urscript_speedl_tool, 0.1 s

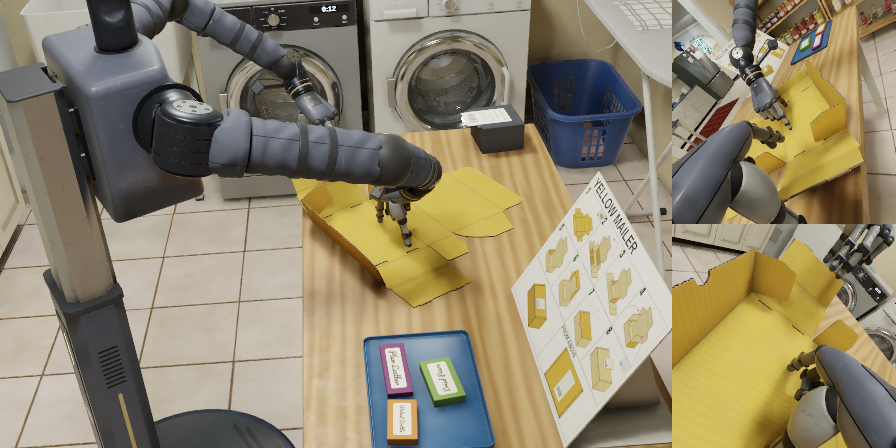R 56 1071 1606, 0 100 1, -49 -1 87, 70, tips 14 -12 122, 14 102 124, 6 43 74, -10 40 66, -21 39 60. L -101 972 1814, 11 98 -15, -58 18 79, 96, tips 15 12 123, 23 -106 124, 6 -106 125, -10 -40 66, -21 -39 60. Base. Camera 1084, -4 55 84, 100 7 0

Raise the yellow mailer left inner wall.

speedl(in_tool([-0.020, -0.034, -0.073, -0.03, -0.01, 0.04]), a=5) # right
rq_move(143) # right
set_thumb([0.000, 0.016, -0.030]) # right
set_index([-0.004, -0.008, -0.031]) # right
set_middle([0.000, 0.000, 0.000]) # right
set_ring([0.000, 0.000, 0.000]) # right
set_little([0.000, 0.000, 0.000]) # right
speedl(in_tool([0.010, -0.108, -0.055, -0.14, 0.00, 0.05]), a=5) # left
rq_move(0) # left
set_thumb([0.000, 0.000, 0.000]) # left
set_index([0.000, 0.000, 0.000]) # left
set_middle([0.000, 0.000, 0.000]) # left
set_ring([0.000, 0.000, 0.000]) # left
set_little([0.000, 0.000, 0.000]) # left
set_base([0.000, 0.000, 0.00])
